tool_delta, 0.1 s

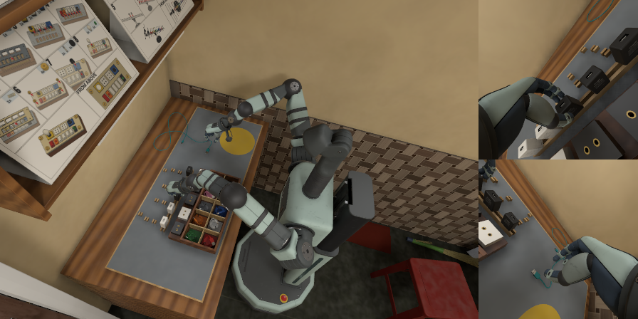R -27 1063 870, -1 100 0, -98 -1 22, 11, tips 13 23 104, 13 57 105, 5 36 62, -8 33 56. L -169 1151 617, 1 100 0, 95 -1 -30, 32, tips 13 -17 104, 20 -62 105, 5 -61 105, -8 -34 55. Base. Camera 1224, 8 81 58, 99 -10 0

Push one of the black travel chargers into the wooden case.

R500500500500500500501t500500500i500501500m500500499r500500500 L500501508500500500499t500500500i500500500m500500500r500500500 B500500500
